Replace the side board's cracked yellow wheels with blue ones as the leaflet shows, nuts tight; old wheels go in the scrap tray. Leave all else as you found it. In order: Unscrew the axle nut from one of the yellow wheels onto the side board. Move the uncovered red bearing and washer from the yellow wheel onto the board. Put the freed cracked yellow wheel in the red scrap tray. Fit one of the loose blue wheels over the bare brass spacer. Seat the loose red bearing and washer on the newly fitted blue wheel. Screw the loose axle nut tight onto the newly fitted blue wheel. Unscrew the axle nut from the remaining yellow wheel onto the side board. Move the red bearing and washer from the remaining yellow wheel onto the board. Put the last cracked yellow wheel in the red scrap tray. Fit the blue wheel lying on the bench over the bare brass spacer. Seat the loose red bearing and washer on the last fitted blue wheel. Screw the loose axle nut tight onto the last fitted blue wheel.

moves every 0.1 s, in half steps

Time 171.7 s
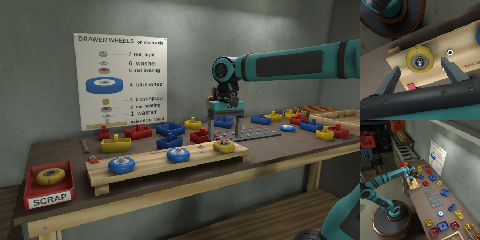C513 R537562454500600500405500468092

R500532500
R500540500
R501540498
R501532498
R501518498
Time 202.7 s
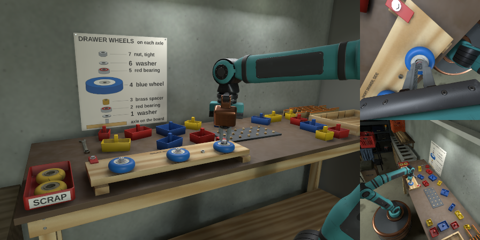C513 R537564454499600500598501478012

R500530498500500498500
R500532498
R500530498
R500526498
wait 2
R500508498
R500494498
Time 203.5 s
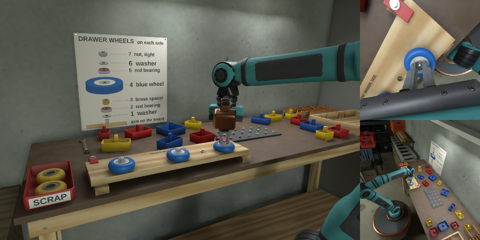C513 R537566454500600500598500478012

R495482497
R489470494500500500516
R466470487
R440478479
R416494472
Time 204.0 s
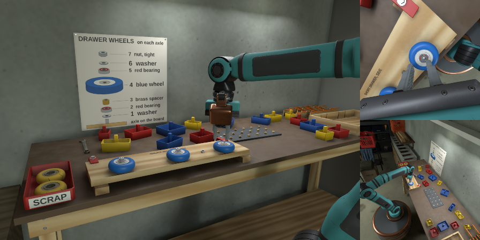C513 R532562452500600500598500478028

R407506469
R424518474
R453524482
R479520490498502502500
hold
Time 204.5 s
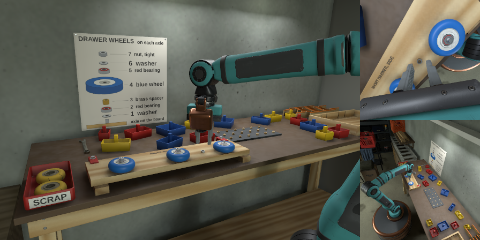C513 R518565447501600500598500478028

hold
R502498498500500500500
R501498498
hold
R502502500500500500493
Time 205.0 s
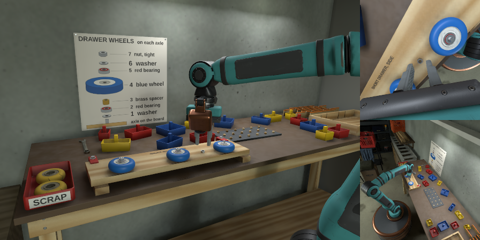C513 R518566447500600500597500478028

R502510500
R502518500500498500500
R502526498
R502528498
R502526498
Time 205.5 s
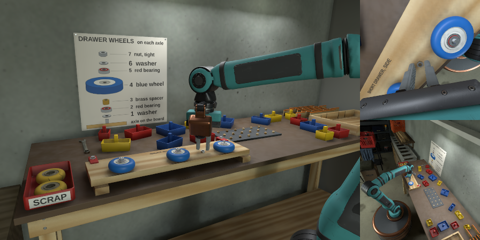C513 R518570447500600500598500478021

R502518498
hold
hold
R502500500
R502500500500498500479
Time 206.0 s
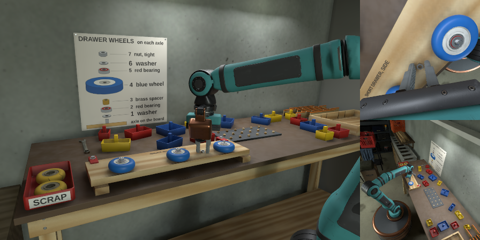C513 R518572447500600500598500478018

hold
hold
hold
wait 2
R500486498500498502500
R502472498500492502500
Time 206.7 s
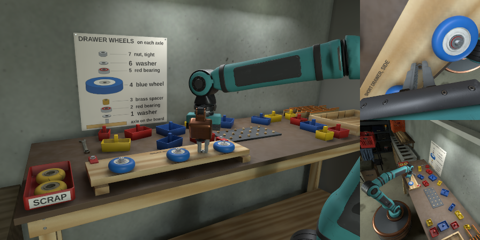C513 R518572447500600500598500480012

R504452499500474500500
R513440502500456500500
R534440511500440500500
R558450519500430500500
R580468525502426500500
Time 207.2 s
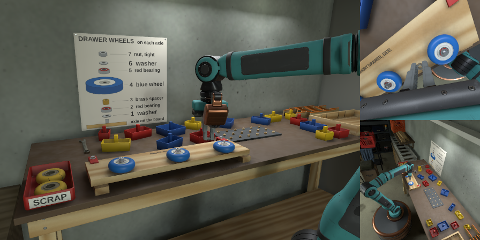C513 R524561450499600499599501517012

R588484526502426498500
R577494524502438499500
R555498517501454498500
R531500510501474498500
R514500503
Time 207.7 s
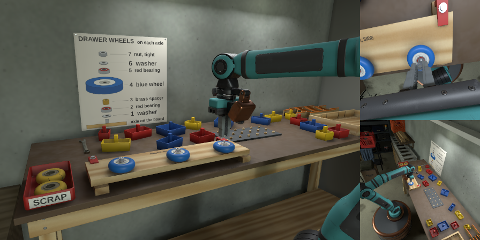C513 R536560454500600500586500552012

hold
hold
hold
R500506500
R500514500
R500520500
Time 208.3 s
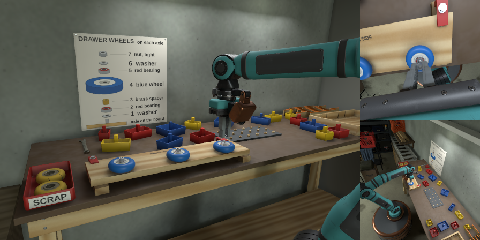C513 R537561454500600500585500552012

R501520498
R501518498
R501514498
hold
hold
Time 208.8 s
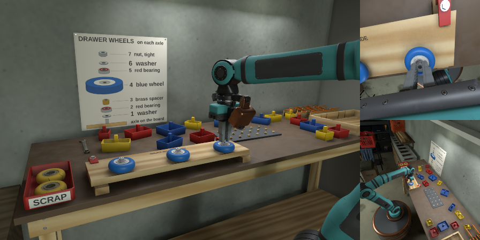C513 R537564454500600500585500552012

hold
R500502500500516500500
R500502500500536500500
R501502498500574500500
R501502498500606500500
R501502498500630500500
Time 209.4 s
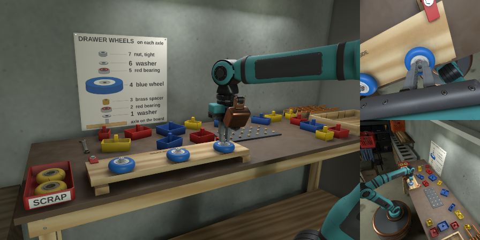C513 R537564454500600500598500520012

R500502498500638500500
R500502498500640502500
R500502500500640502500
R500502500500640500500
R500502500500642500500
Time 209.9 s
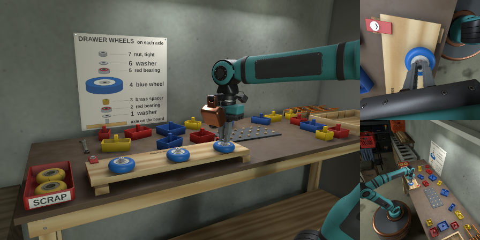C513 R537564454500600500568500427012

R500502500500642500500
R500502500502642501500
R500502500502640501500
R500502500502640500500
R500502500500640500500
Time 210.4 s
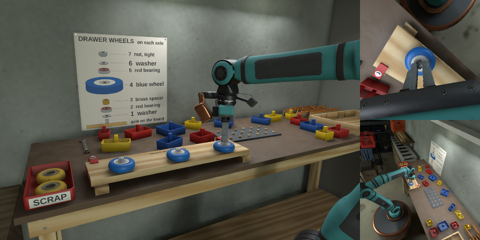C513 R537564454500600500473500404012

R500500500500642500500
R500500500502642499500
R500500500502642499500
R500500500501640498500
R500500500500640500500
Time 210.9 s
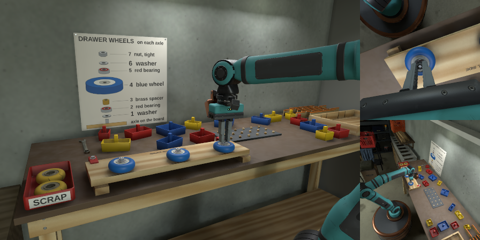C513 R537564454500600500403500474012

R500500500500640500500
R500500500500640498500
R500500500500640498500
R500500500500640500500
R500500500502640499500
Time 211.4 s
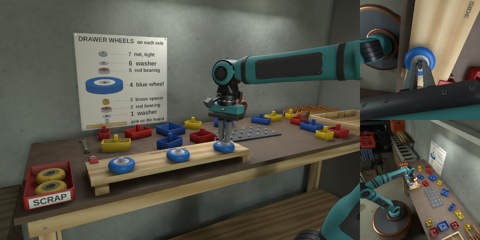C513 R537564454500600500428500569012

R500500500501636499500
R500500500500610500500
R500500500500580500510
R500500500500544500507
hold
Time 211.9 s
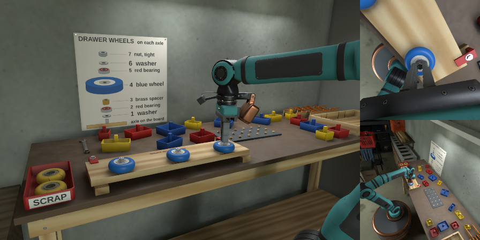C513 R537564454500600500495500600012

hold
hold
R500500500500500500500
R502498498500498500500
R502498498500484500500
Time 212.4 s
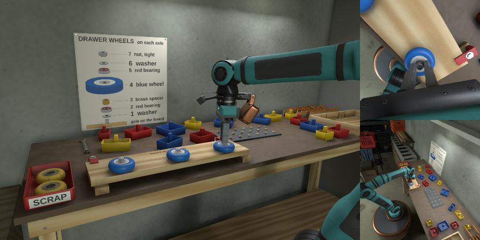C513 R537565454500600500497500600019

R502498498500464500500
R500498498500426500500
R500498498500394500500
R500498500500370500500
R500498500500364500500
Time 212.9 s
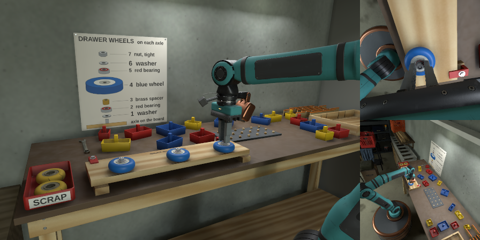C513 R537565454500600500445500583019

R501498498500360500500
R501498499500360500500
R502498499500360500500
R502498499500362500500
R502498498500362502500
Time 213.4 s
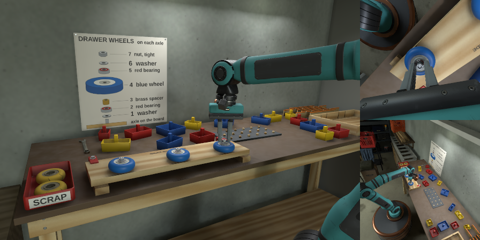C513 R537565454501600500400501496019

R500498498500360502500
R500498498500360502500
R500500500500360500500
R501500498500360500500
R502498499500360500500
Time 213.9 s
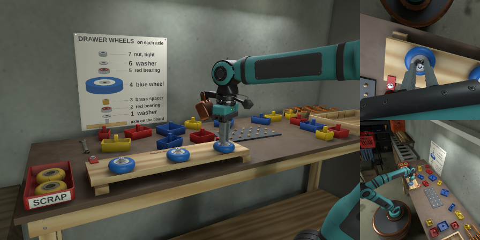C513 R537565454500600500452500412019

R502498499500360500500
R502498499500362500500
R500498500500362500500
R500498500500362500500
R501498498500360500500
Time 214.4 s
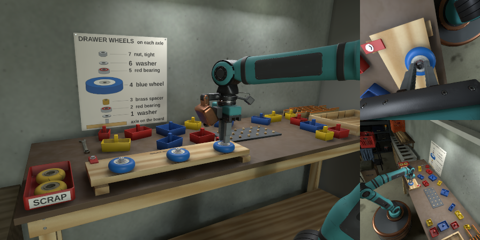C513 R537565454500600500550500414019

R501498498500360500500
R501498499500360500500
R502498499500360500500
R500500500499360498500
R500500500500366498500
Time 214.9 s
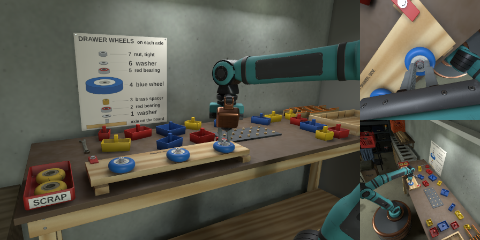C513 R537565454500600500600500499019

R500498500500390500500
R500498498500422500500
R501498498500456500500
R501498498
hold
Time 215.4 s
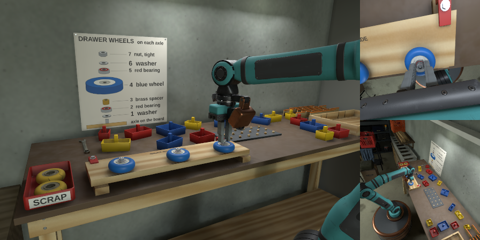C513 R537565454500600500585500552019

R501498498500500500481
R501498498500500500500
hold
hold
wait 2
R501498498500516500500
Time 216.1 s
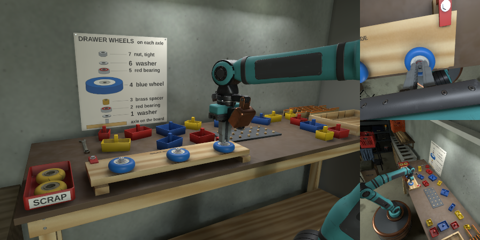C513 R537565454500600500585500552012

R501500498500538500500
R501500498500574500500
R501500498500606500500
R501500498500628500500
R500500498500638500500
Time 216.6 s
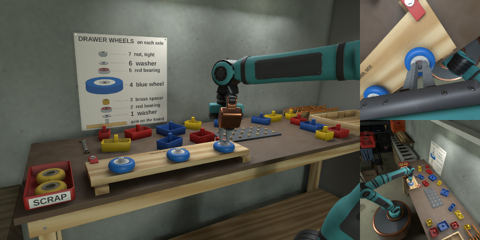C513 R537565454500600500599500490012

R500500498500640500500
R500498498500640500500
R499498498500638500500
R499498498501638502500
R499498499501640501500
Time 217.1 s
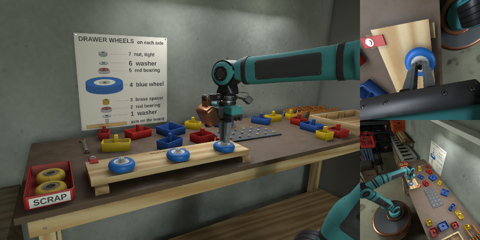C513 R537565454500600500543500410012

R498498499502640501500
R498498499500640500500
R498498500502640500500
R500498500502640500500
R500498500502640501500
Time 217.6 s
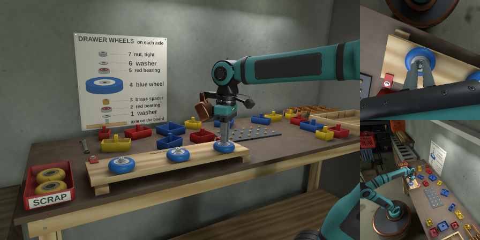C513 R537565454500600499444500417012

R500498500501640502500
R500498500501638502500
R500498500500638500500
R500498500500640500500
R500498500501640498500
